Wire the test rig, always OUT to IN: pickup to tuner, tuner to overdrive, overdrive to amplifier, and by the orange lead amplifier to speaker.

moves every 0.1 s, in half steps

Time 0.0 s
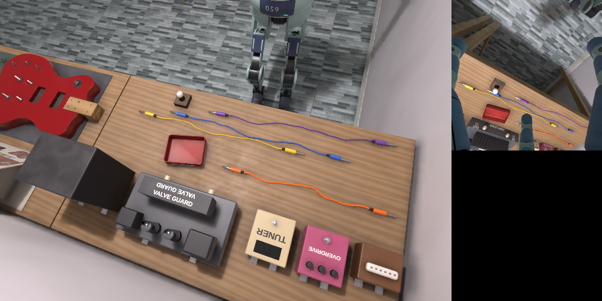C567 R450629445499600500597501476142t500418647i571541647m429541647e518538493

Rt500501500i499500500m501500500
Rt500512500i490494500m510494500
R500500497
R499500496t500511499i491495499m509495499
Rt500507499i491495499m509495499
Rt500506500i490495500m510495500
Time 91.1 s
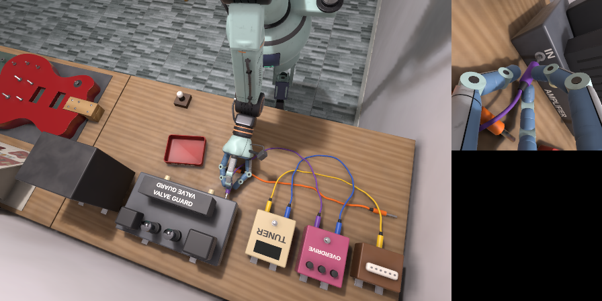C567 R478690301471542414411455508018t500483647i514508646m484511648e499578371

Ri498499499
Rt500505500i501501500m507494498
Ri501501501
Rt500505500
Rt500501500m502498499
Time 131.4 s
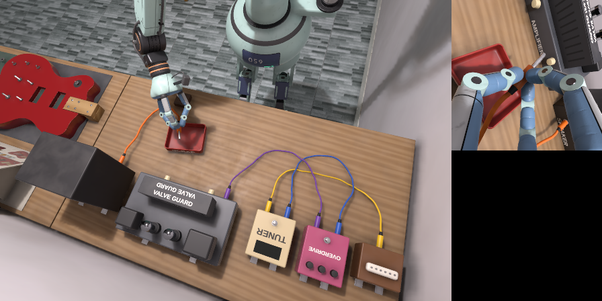C567 R440670344518558421413471459008t500487646i508503644m489508646e467556410

R476518481509534498500
R476524481510534497500t501505497i499499499m505494496
R475528479510534497500t501506497i498498499m506493496
R474534475509534498500t501507496i497498498m507493495
R471540469506532498500
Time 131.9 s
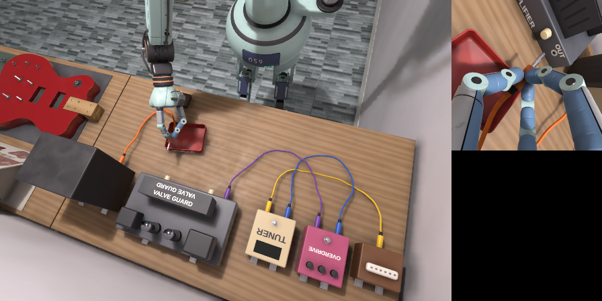C567 R432677338495565424404476486007t500487645i507502643m489508646e469558405

R469544463502520499500i498499499
R471542459500508500500i499500500
R478534464t500502500i497499499m505497498
R485524470m505498498
R494512484t500499503i503503503m498502503
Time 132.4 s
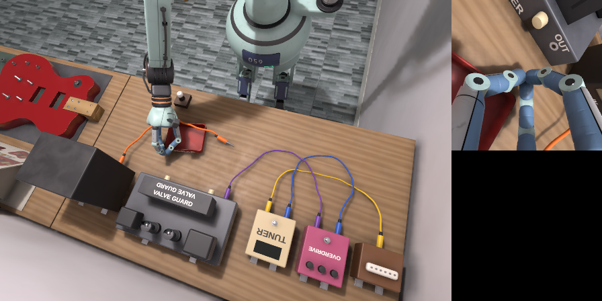C567 R426687328489566425403477495000t500491644i506503643m493503644e465567397

R499504496t500497501i501502501m499501501
R500500500t500499502i502502503m498502502
Rt500501500i499499500m502499500
Rt500499501i502501501m499501501
Rt500503499i496498498m504498498
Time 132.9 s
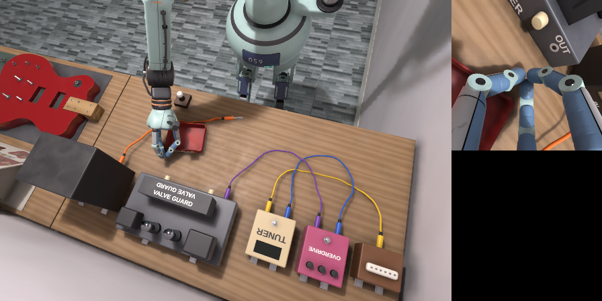C567 R425687328488565425403477495003t500489646i508504645m492504646e464568396

Rt500500501i501501501m499501501
R501494504t500491500i509505501m491505501
R507478518500498500500t500489500i511506501m489506501
R510464528498492501500t500491500
R513462534498480501500
R513466531496468501500
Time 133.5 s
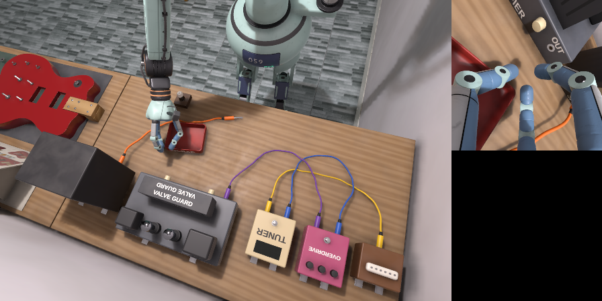C567 R428681333493565424404476488024t500480646i518510646m483510646e466563401

R513474528496462501500
R516480526496460501500
R517484523496460501500
R515486521496462501500
R515490521497462503500
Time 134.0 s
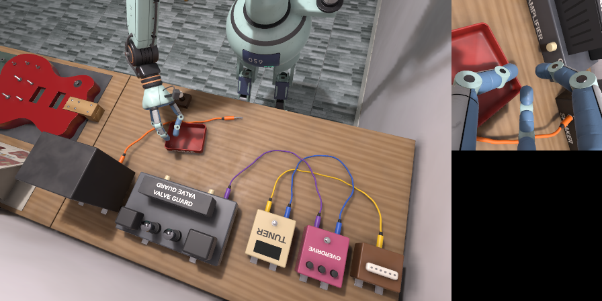C567 R433675340520562424414473456026t500479647i518510646m482510646e462562407

R517492520497460503500
R517494517496460501500
R517496517496462501500
R519496516496462501500
R520496517496460501500
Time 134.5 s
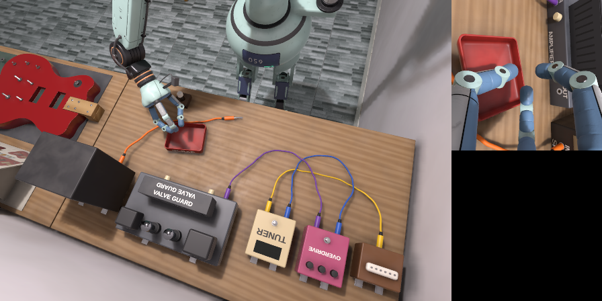C567 R438673345545560433436470430026t500479647i518510646m482510646e457565408

R519500516496462501500
R519500516496462501500
R520502514497462503500
R520502514497462503500
R521504516496460501500
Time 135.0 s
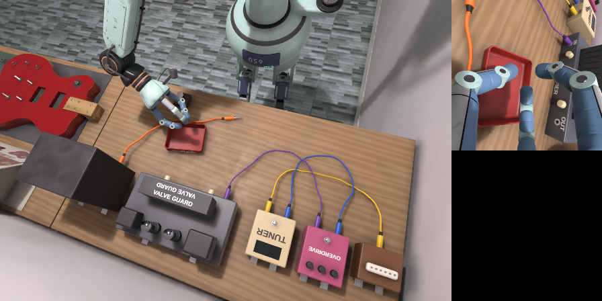C567 R444674350565559451465466413026t500479647i518510646m482510646e454570405

R521506516496462501500
R521506516497462503500
R523508518497462503500
R524510519497462500500
R524512519496460501500
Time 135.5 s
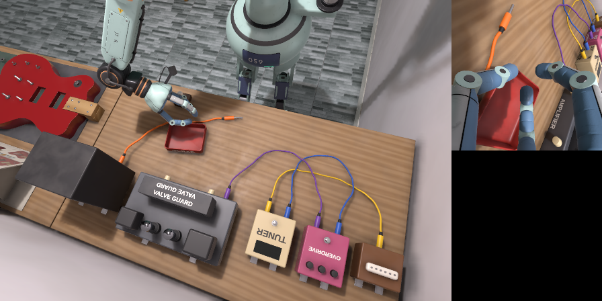C567 R451675356577558475498462407026t500479647i518510646m482510646e453575401

R527516519496460501500
R529518522497464503500
R533522527498472501500
R529520525498482501500
R517512514
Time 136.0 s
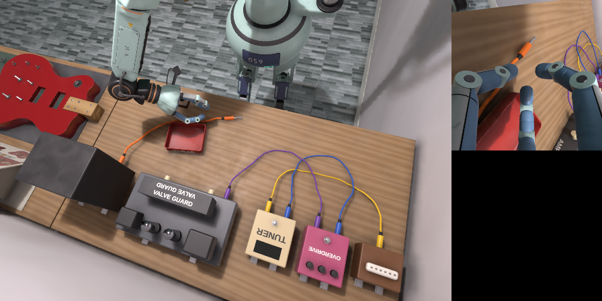C567 R459681363581559496525459412026t500479647i518510646m482510646e455577396

hold
hold
R514508498500496500500
R530516495500490500500
R543522492500484500500
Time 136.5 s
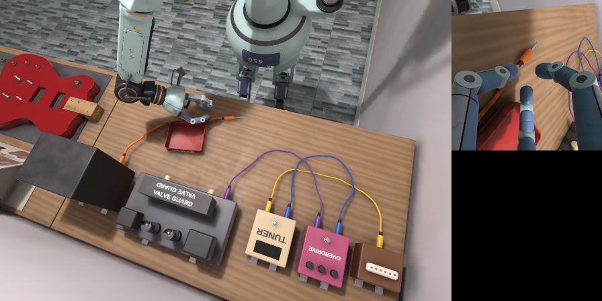C567 R461682363581559498528459413026t500479647i518510646m482510646e456577394

R548526491500478500500
R549530493500480500500
R546532493500484500500
R537530495
R527528498
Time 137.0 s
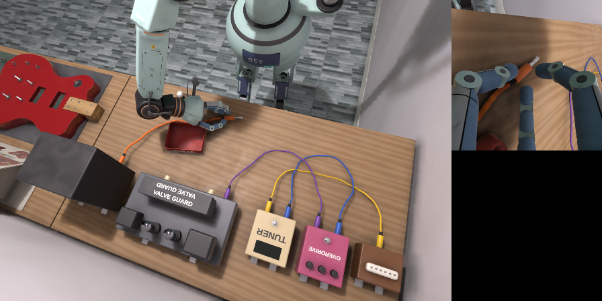C567 R475690362580559512542459419026t500479647i518510646m482510646e461581387

R517522499
R510516499500500500500
hold
Rt500503501i495498500m504497500
Rt500500501i499500499m500499500
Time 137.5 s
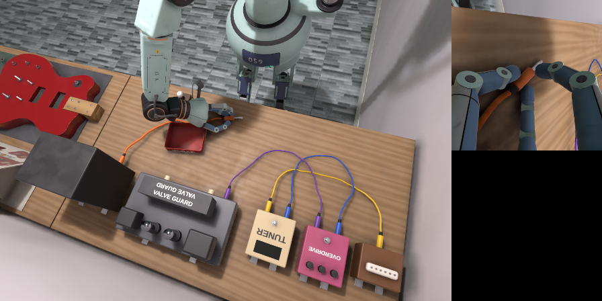C567 R477693362580559512542459419022t500483645i518510646m484511646e461583385

Rt500501500i495497498m503497499
R502504499t500501500i495497498m503497499
hold
hold
Rm502497499
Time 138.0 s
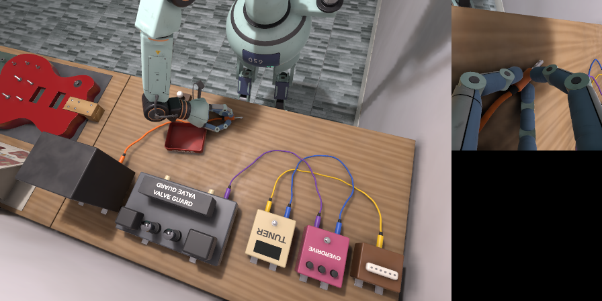C567 R477694362580559512542459419013t500486645i511506644m487509646e461583385

hold
Rm503497499
Rt500502500i498499500m504496498
R502500499t500505498i494497497m508494495
R500496500i494496497m508493495
R497488500t500506497i494497497m508493495
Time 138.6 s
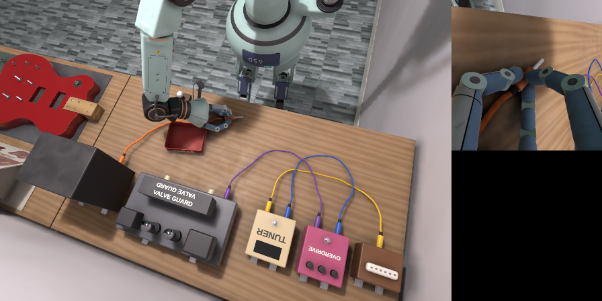C567 R477693362580559512542459419008t500486645i507504642m489509645e461583385

R496478501t500504499i500500501m503495499
R494468500t500503499i503502502m501495499
R493466501t500504498i502501501m503494498
R496478501t500503499i502501501m502495499
Rt500502499i502501501m501496499
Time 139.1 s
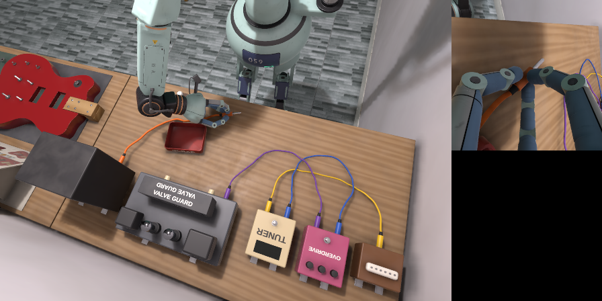C567 R476687362580559512542459419010t500486646i508505644m488509646e463578388

hold
hold
R497484500t500503499
R491466502500502500500
R483454501502514499500
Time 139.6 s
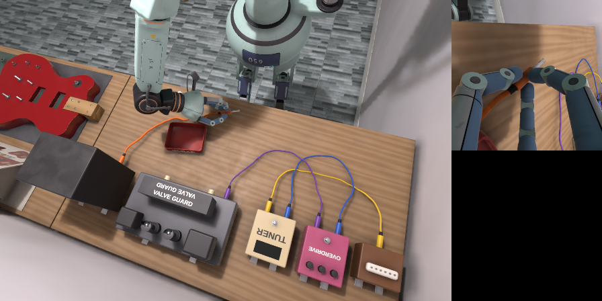C567 R475682362580559510540459418011t500485646i509505644m487508646e463576389

R477452498503528497500
R472456495503534495500
R468466493504536492500
R465476490502536490500
R467484489501536492500
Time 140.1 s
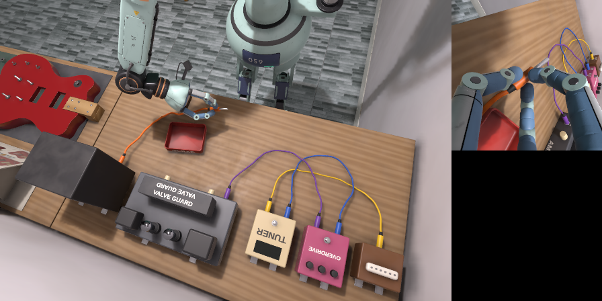C567 R467673360583555488513461409011t500486646i509505644m487508646e460570398

R468488490500536494500
R468490490502538496500
R470494489502538496500
R471496488503536497500
R473496489503536497500
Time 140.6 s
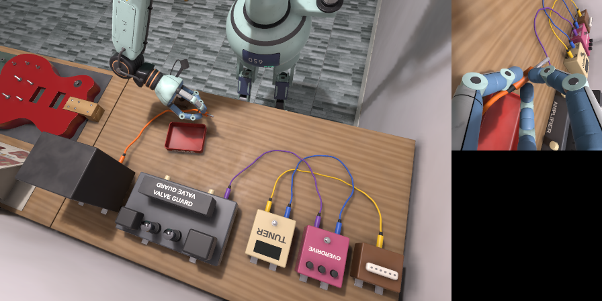C567 R458670355575552459476463410011t500486646i509505644m487508646e458568404

R473498489503536497500
R473500489503536497500t500503499i499500500m503497499
R474500488502536499500
R475502489503536500500i498499500m504498499
R476502487504538499500t500502499i497498499m504498498
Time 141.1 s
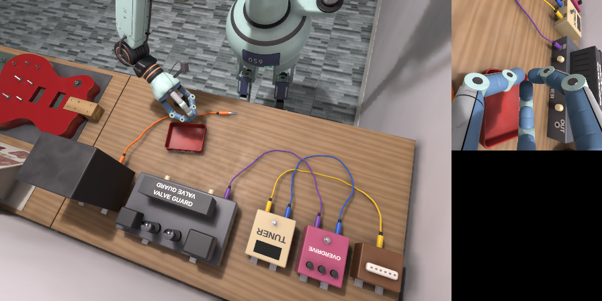C567 R450670351558552437447466423005t500489645i508505644m491505645e458565408

R476502487504538499500t500498501i503501501m499501501
R474502488504536499500t500501500i499499499m502499499
R476504487504536499500t500497502i503502502m498502502
R476506484504536499500t500501499i497499499m502499499
R476506484504536499500t500504498i493496497m506497497
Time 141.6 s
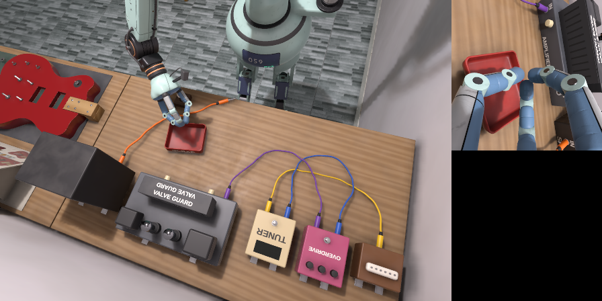C567 R443671347534554423423470444005t500488645i508505645m492505645e461561410

R476508484504536499500t500502501i500500502m500500502
R483506489504526499500t500500501i501500501m500500501
R492502494t500499502i502502502m498502502
Rt500501500i498499499m503499499
R500500500t500500501i501501501m499501501
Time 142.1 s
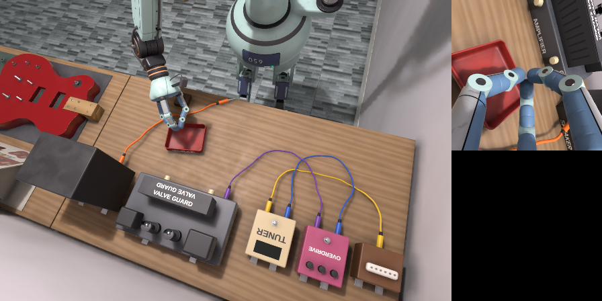C567 R439672344523556420415471455002t500490646i508504646m492504646e463560409

R501500502500498500500t500494501i506503501m494503501
R506502510498486501500t500489501i511506501m489506501
R511506522500472503500t500490500
R512508527500466503500
R511506525498464504500
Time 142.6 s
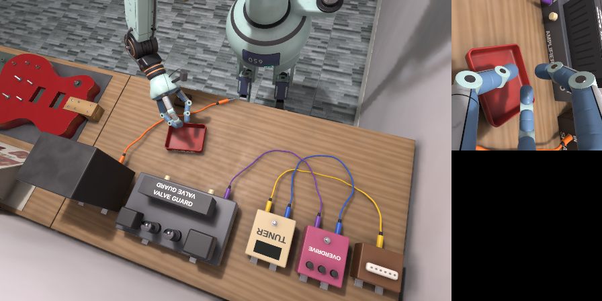C567 R442673349538556426427469439025t500479647i518510647m482510647e460562410

R510504521498462504500
R510506518498462504500
R509506516497462503500
R510504515498462501500
R510504515500464503500
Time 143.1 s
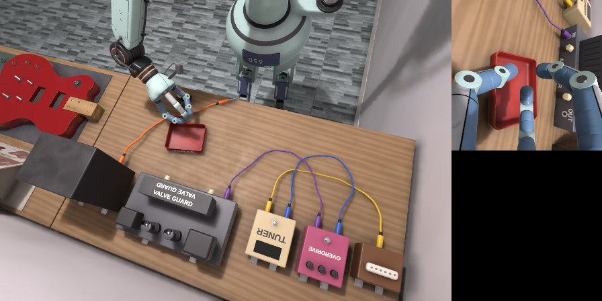C567 R445675355559556442453466418026t500479647i518510647m482510647e455567409

R510504515498462504500
R509504514498462504500
R509504514498462504500
R510504515498462504500
R510504515498462504500
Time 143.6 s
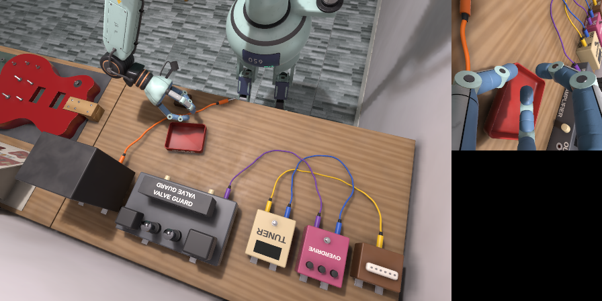C567 R448676360574558465486463408026t500479647i518510647m482510647e453572405

R509504514498464504500
R510504515498464504500
R511504517498462504500
R513504515500462503500
R513504515500462503500
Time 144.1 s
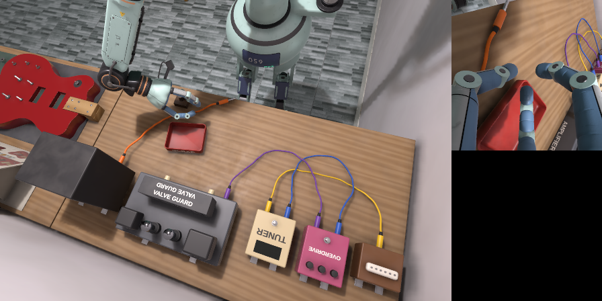C567 R451677364579560489516462409026t500479647i518510647m482510647e453575400

R513504518498462504500
R514504522498462504500
R517506523498464504500
R519508529498470501500
R520508533498478501500
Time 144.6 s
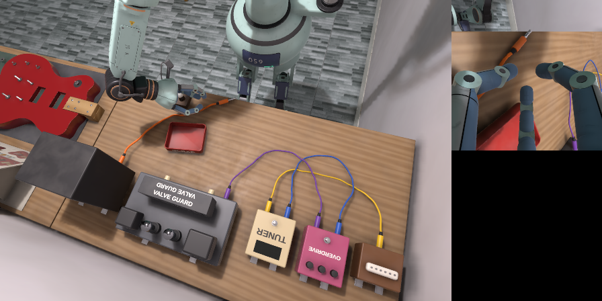C567 R456679372577562515547461421026t500479647i518510647m482510647e456576396

R512504524
R505502509
hold
hold
R513508502502498499500
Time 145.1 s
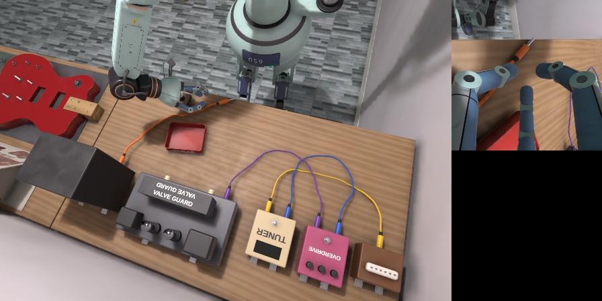C567 R457679374576563517549461422026t500479647i518510647m482510647e457575396

R526518507
R536528509500496497500
R539532509500494497500
R540536511502496496500
R537538510500496497500
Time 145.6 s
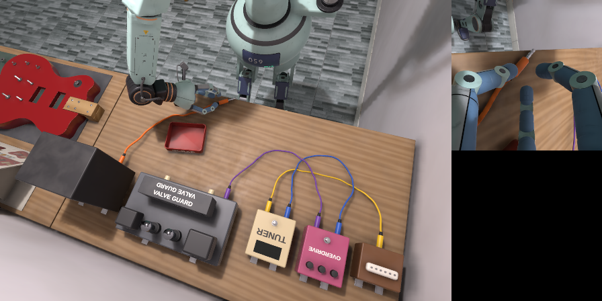C567 R467688377577560520551460424026t500479647i518510647m482510647e458577393

R529534507500498500500
R524528506
R514522504
R508516504
hold
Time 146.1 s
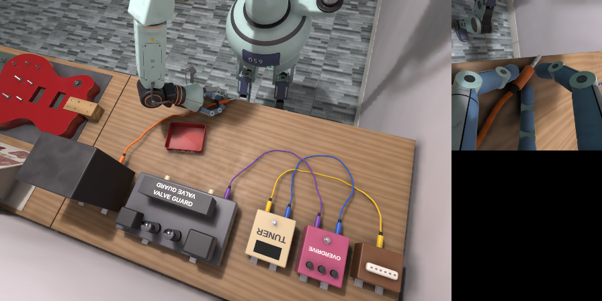C567 R471693379577560521552460424024t500481645i518510647m483511646e458580391

Rt500509501i491495500m508494500
R503506497t500501500i496498498m503497498
Rt500502500i494497498m505496498
Rt500502499i494497498m505495498
hold
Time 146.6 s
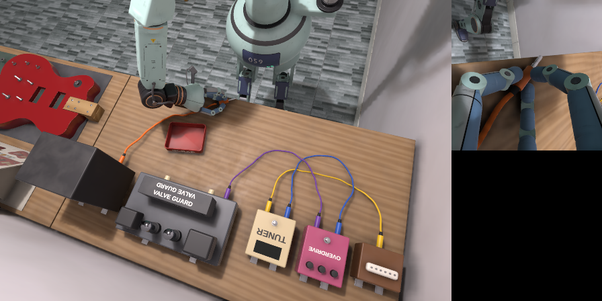C567 R472694378577560521552460424012t500486645i511506645m487509646e458580390

hold
hold
hold
R500500500t500503499i499499499m505495497
R499498498t500504498i498499498m506494496
R499496496499504498500t500505498i497498498m507494496
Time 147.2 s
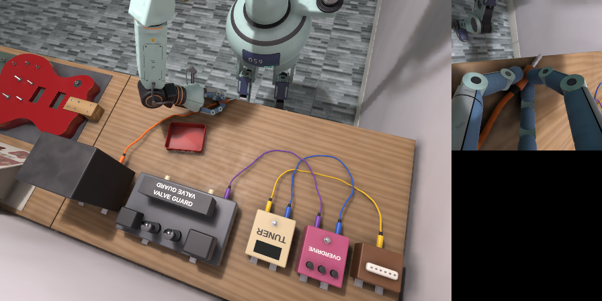C567 R472693378577560521551460424008t500486646i507504643m488509646e458580391

R499494493500508497500t500503499i500500501m504495498
R497492490502512496500i502501502m502496499
R496490485500516494500
R496490483500520494500t500503499m502495498
R496488480501522492500
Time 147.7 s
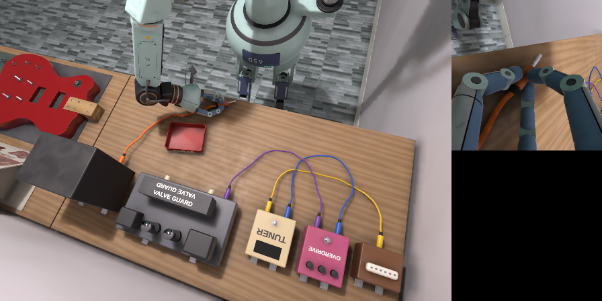C567 R471691374582557510538459417010t500485646i508505645m488508647e456580392

R496486480501522492500
R495488481499522493500
R497490484500520494500
R497492487500516494500
hold
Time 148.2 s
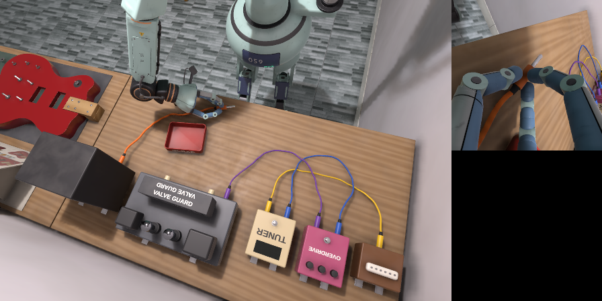C567 R470688369586552495521457412010t500485646i508505645m488508646e454580395

hold
hold
R498498494499506498500
R494496490500512497500
R490492488499518496500
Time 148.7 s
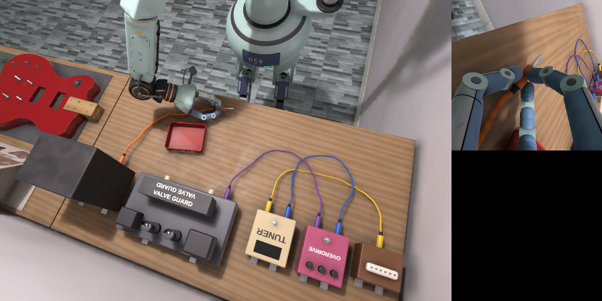C567 R469687368586550490515457411010t500485646i508505645m488508646e453580395

R488490486499522496500
R485488482498526494500
R483488477499530493500m501495498
R482488476498532491500
R481486477496534493500
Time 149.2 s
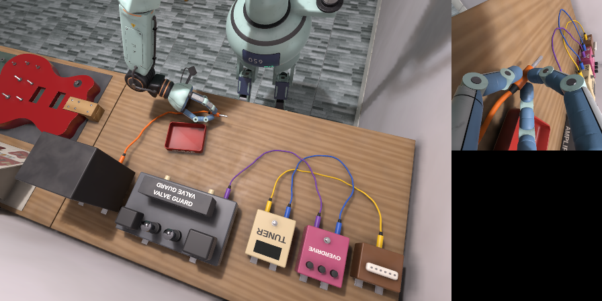C567 R465684361583545467488455411010t500485646i508505645m487508646e451579399

R481488477498534494500
R481490477498534494500
R479492478498534494500m503496499
R475494479497536497500
R473496481500536497500
